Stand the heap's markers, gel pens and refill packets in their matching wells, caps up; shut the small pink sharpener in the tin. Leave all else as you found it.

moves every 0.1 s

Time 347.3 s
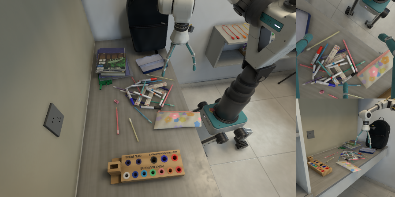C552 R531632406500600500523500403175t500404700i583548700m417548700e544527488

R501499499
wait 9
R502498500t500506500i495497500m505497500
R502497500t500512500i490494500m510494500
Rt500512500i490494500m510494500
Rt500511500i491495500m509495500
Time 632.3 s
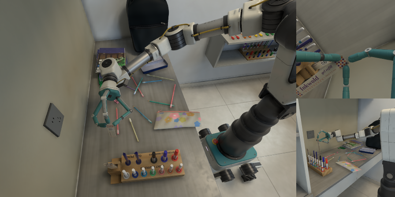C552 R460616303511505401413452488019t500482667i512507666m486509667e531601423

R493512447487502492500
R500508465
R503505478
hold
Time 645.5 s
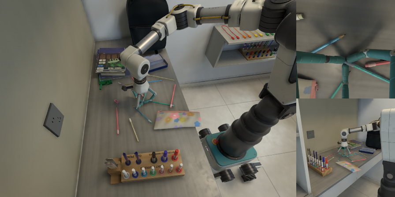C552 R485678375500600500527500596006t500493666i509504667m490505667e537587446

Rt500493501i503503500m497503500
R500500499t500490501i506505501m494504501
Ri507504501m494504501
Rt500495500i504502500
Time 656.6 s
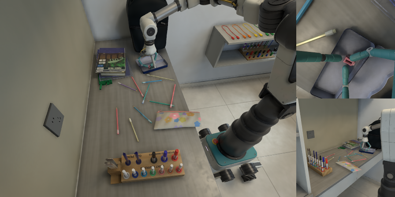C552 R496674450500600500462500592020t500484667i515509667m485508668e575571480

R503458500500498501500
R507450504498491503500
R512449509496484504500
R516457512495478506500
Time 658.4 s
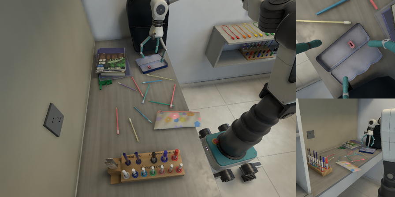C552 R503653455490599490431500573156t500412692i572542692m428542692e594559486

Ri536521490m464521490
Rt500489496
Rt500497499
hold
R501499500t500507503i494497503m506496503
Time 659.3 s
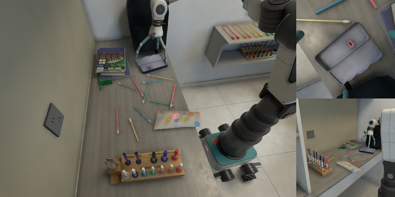C552 R502654456490599490431500573175t500388690i597556689m402556689e594560486

R497498513t500505504i495497504m504497504
R496499514t500504503i495497503m504498503
R496499513t500503501i496498502m503499501
R497501511t500505501i493496503m507496503
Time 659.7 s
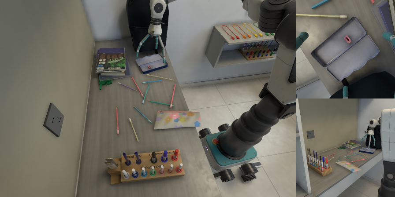C552 R500654461490599489431500573175t500396695i589551695m410552695e593560486

R498505508500500500500t500501501i500501500m501499501
R500511505t500503502i498499501m503498502
R500517502
R501521500t500499500i502501500m498501500
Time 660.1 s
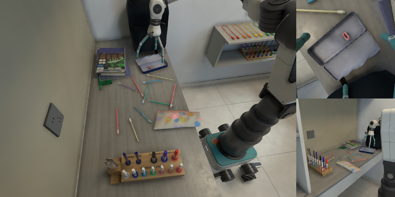C552 R500657464490599489431501573175t500400697i586550697m414549697e593560486

R501523499500500500500m497502499
R501523499
R501522499
R501518499
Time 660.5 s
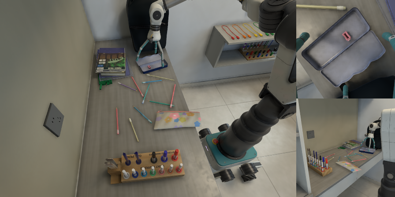C552 R500665464490599489431501573175t500397696i589552696m411551696e590562486

R501513499
R501507499
hold
hold
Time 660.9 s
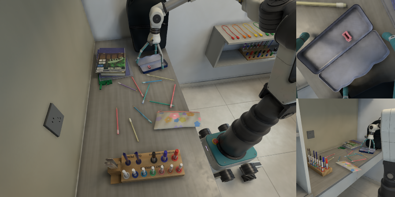C552 R500669464490599489431501573175t500397696i589552696m411551696e589563485

hold
Rt500507503i494496503m505497503
Rt500512503i489493503m510494503
Rt500512502i489493503m511494503
Rt500510500i492495501m510494502
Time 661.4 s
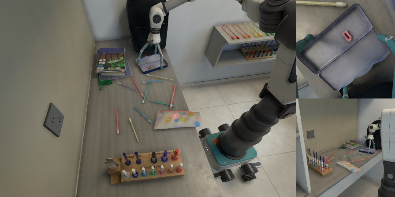C552 R500668464490599490431501573175t500407699i581546699m416549698e589563485

Rt500500501i495497501m503498502
Rt500499501i495498500
Rt500505501i499500500m505496502
Rt500511501i496498501m510493503
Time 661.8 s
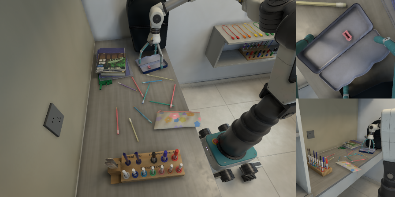C552 R500668464490599490431501573168t500408699i573542700m417549698e589563485

R501499499500500500500t500509502
R501497499502500501500
R501496498504500502500t500506502m509491504
R502494497506500502500
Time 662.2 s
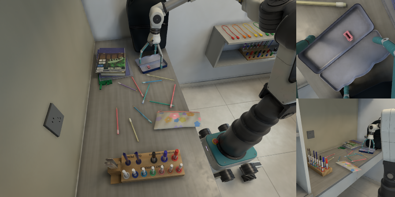C552 R500668464490599492431499573164t500411699i570541701m419550698e589563485

R502494496507500502500
R502494497507500502500
R502495497505500502500
hold
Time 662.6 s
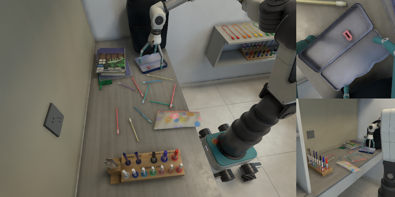C552 R500667463487599499431492572164t500411699i570541701m419550698e590562486

hold
hold
R501496498503500501500t500508502i497498501m509489503
R502494497506500502500t500510502i495497501m510488504
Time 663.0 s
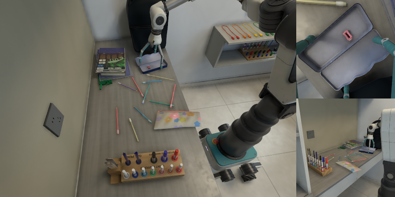C552 R500667463487599500432491572163t500411699i570540701m419550699e590562486

R502493496509500503500m511488504
R503493496510501503500
R503493495510501503500
R503492494511501503500m510488504
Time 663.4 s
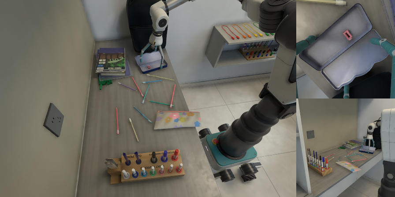C552 R500665463484598509432483571159t500412699i566538702m420549699e590561486

R503493494511500504500
R503493494511500504500
R503494494510500504500
R503494494510501503500
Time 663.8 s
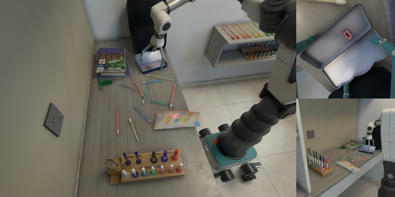C552 R501663462481596521433471569157t500413699i566538702m421548699e589562485

R504495494509501503500
R504496495509501503500
R504496496508501503500
R503496496507500503500
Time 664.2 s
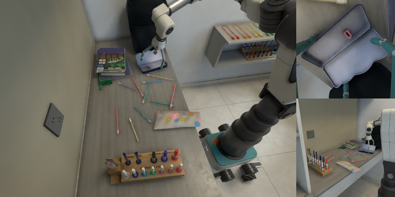C552 R501661461478592532435461566153t500415700i566538702m424545700e587563485

R503497496507500503500t500509501i498499500m507492501
R502496496506500503500i497498500m506499500
R503496495506501502500t500504500i497498500m506499500
R503497496505501502500
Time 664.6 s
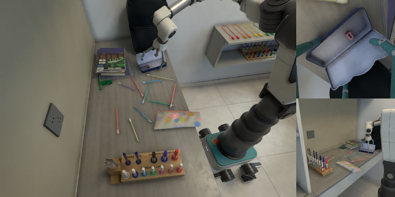C552 R502660460475589539436455563137t500424701i563536702m434538702e585564484

R503497496505501502500t500499499i501501499m501500499
R503498496t500497499i503502499m498501498
R503498496504500501500i505503499
R502498497503500501500t500495499i508504498m494504498
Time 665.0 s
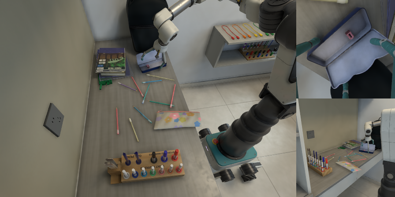C552 R502659460474587543438451561139t500422700i565537701m434538701e584565484

Ri506503499m495503499
Rt500497500
hold
hold
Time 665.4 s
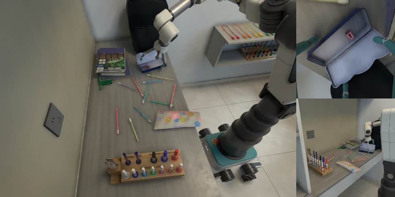C552 R502659459474586545438450560152t500418700i572541700m429541699e583565483

R501495496498504499500
R501492493496508497500
R500490490494510496500
R500491488493510496500t500502500i498499500m503499500
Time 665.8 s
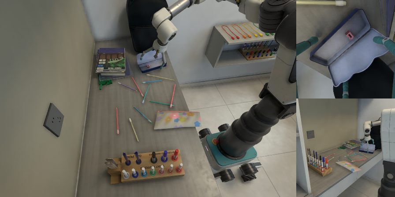C552 R502658458477587544440452564152t500418700i572541700m429541699e582566483

R502492487493508496500t500503501i496498501m505497501
R503493487493506496500t500513502i484491503m516490503
R504495487494504496500t500503500i497498500m502499500
R505497487494502497500t500508500i490494501m511494501
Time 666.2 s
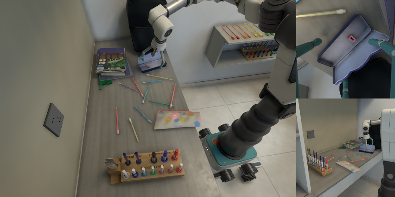C552 R503656454486592537445461574129t500427701i561535702m440535701e580567482

R507498486493501497500t500496498i506503498m494504498
R508499486493500497500t500497499i504502499m496502499
R508500487493499496500t500496499i506504498m493504498
R508502488494498496500
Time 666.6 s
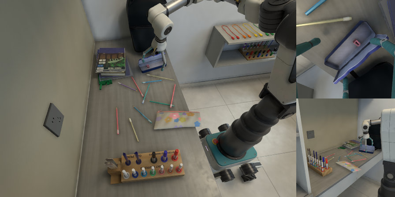C552 R505656449489595530444469577138t500424699i565537700m435538700e580566482

R508504489494497495500
R507505489494497495500m499500500
R507507490493497493500
R506507490493497492500
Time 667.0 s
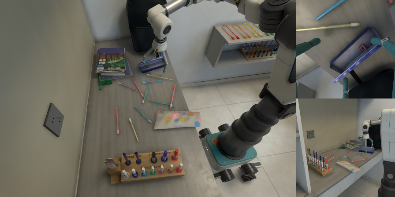C552 R508658445494597523440478577140t500424699i566538699m434538699e580567482

R506508491493497492500
R505508492494498493500
R504508493496498493500
R503508494497499493500
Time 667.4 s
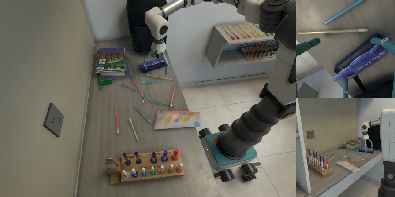C552 R510662442502599516436489576140t500424699i566538699m434538699e578568481

R502507495498499494500
R502507495497500494500
R501506497498501495500
R501506498498501495500
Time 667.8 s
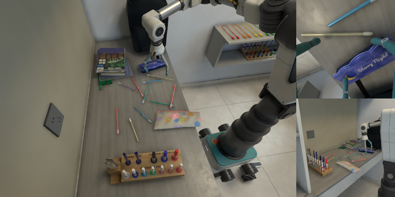C552 R510664440509599513435496576140t500424699i566538699m434538699e575570480

R500505498498501496500
R501503498498500496500
hold
R502500498500498499500
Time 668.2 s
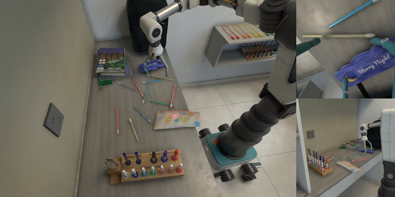C552 R511666440514598511435500576140t500424699i566538699m434538699e573572479

R502499499500498500500
R503499499500497501500
R503497499498497503500
R503495499496497505500
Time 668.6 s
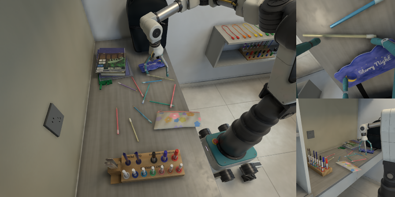C552 R511666440513599511433501574140t500424699i566538699m434538699e574571479

R503493499493498507500
R503492499492499508500
R503493500493499507500
R503495500495499506500
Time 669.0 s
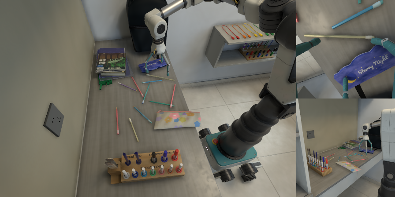C552 R511665439505600504432501573140t500424699i566538699m434538699e580567482

hold
R501499499
R501501499
R501502499
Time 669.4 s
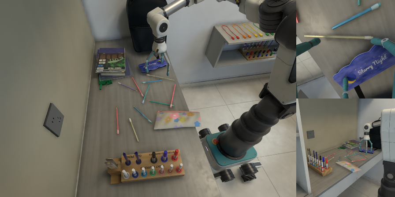C552 R511664439502600501431500573140t500424699i566538699m434538699e583566483

R501503499
R501504499
R501507499
R502509500m501500501
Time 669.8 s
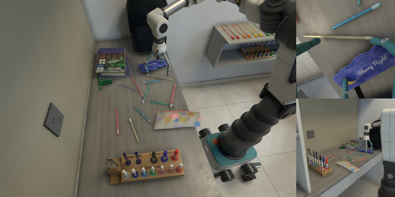C552 R511665439502600502431500573140t500424699i566538699m433538699e582566483

R502509500
hold
Rm502500502
hold
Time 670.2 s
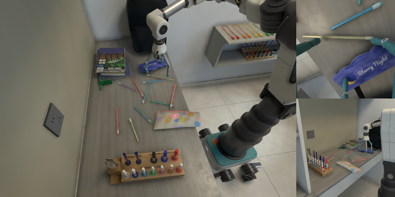C552 R511666439502600504431498573140t500424699i566538699m433538698e581567483

hold
R502509501495500500500
R502511501494500501500m503500503
R502514502493500501500
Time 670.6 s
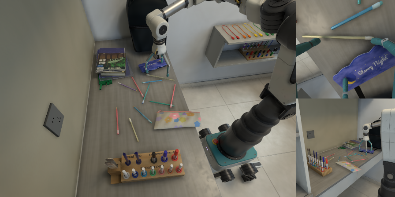C552 R511666439502600504432498573140t500424699i566538699m433538698e581567482

R503516502492500501500
R503516502
hold
Rm504501503
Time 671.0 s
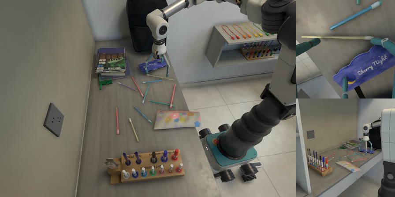C552 R511666439502600505432498573140t500424699i566538699m433537698e581567482

hold
Rm504501504
hold
R504514501m504502504
R504511501
R504503502
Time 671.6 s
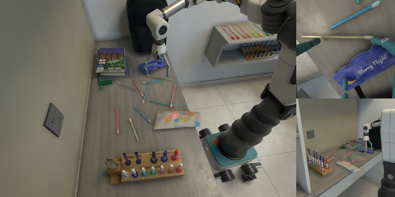C552 R511666439502600505432498573139t500424699i566538699m434537700e580568482

R504492503m504503503
R502479502
R501467499
R497456490495500501500m498500498
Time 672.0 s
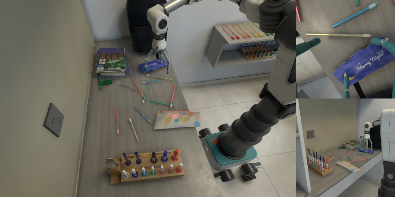C552 R511660440502600499432502573138t500424699i566538699m438540702e584565484

R492452479496500501500m497498497
R487455469497500501500
R484460462498500501500m498499499
R483469459498500501500
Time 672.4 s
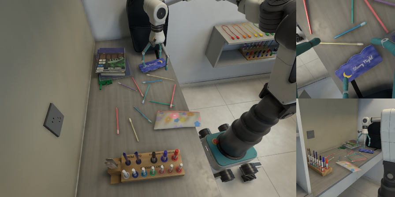C552 R506645430501600495432504573139t500424699i566538699m435538699e581565483

R482480457498500501500
R482489458498500501500
R483494460498500501500e470510484
R487496467
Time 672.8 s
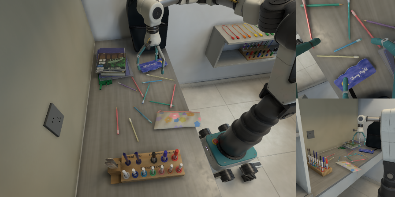C552 R500642417500600493432505573139t500424699i566538699m434538700e571570478

R491497477
R496498486499500500500
hold
hold
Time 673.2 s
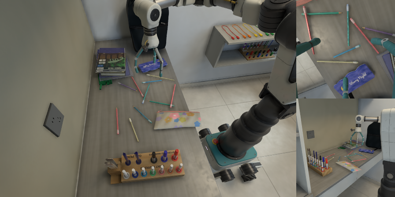C552 R498641412500600492432505573139t500424699i566538699m434538700e566571475

R501499499
hold
hold
hold
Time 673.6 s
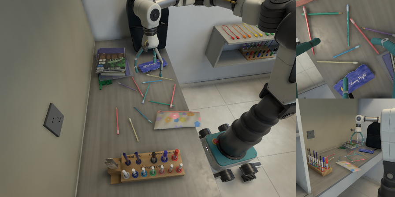C552 R498641412500600492432506573139t500424699i566538699m434538700e566571475

hold
hold
hold
hold
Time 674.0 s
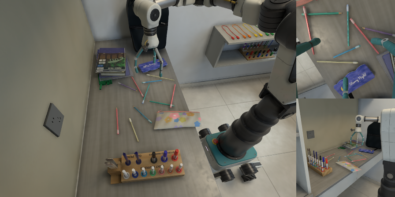C552 R498641412500600492432506573139t500424699i566538699m434538700e566571475

done
